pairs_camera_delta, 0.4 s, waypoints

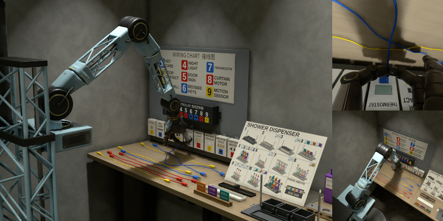R 89 190 2413, 24 83 51, -76 -17 63, 0, tips 0 -12 157, 30 100 175, 0 7 159, -30 107 171. Base. Camera 700, 0 -98 -18

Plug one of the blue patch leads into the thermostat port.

position x=+7 y=+0 z=+5 grip=+1 thumb thumb_x=+0 thumb_y=+14 thumb_z=-9 index index_x=+0 index_y=-4 index_z=+1 middle middle_x=+0 middle_y=-23 middle_z=-15 ring ring_x=+0 ring_y=+2 ring_z=-1
